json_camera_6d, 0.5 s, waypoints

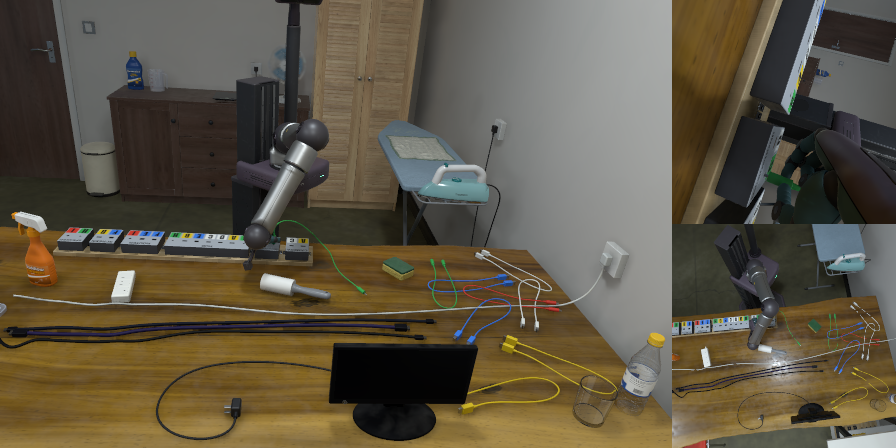R -208 48 1758, 57 17 80, -73 -34 59, 0, tips 16 36 106, 18 56 109, 6 45 63, -10 43 56, -22 42 51. Base. Camera 1647, 7 -90 -43
{"arm": {"position": [-0.208, 0.048, 1.758], "rotation": [-0.372, 0.925, 0.073, -0.732, -0.341, 0.590], "gripper": 0.000, "thumb": [0.016, 0.036, 0.106], "index": [0.018, 0.056, 0.109], "middle": [0.006, 0.045, 0.063], "ring": [-0.010, 0.043, 0.056], "little": [-0.022, 0.042, 0.051]}, "base": [0.000, 0.000, 0.000]}

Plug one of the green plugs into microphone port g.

{"arm": {"position": [-0.209, 0.056, 1.760], "rotation": [-0.371, 0.926, 0.070, -0.733, -0.338, 0.591], "gripper": 0.000, "thumb": [0.021, 0.057, 0.093], "index": [0.024, 0.035, 0.092], "middle": [0.006, 0.044, 0.063], "ring": [-0.010, 0.043, 0.056], "little": [-0.021, 0.042, 0.050]}, "base": [0.000, 0.000, 0.000]}
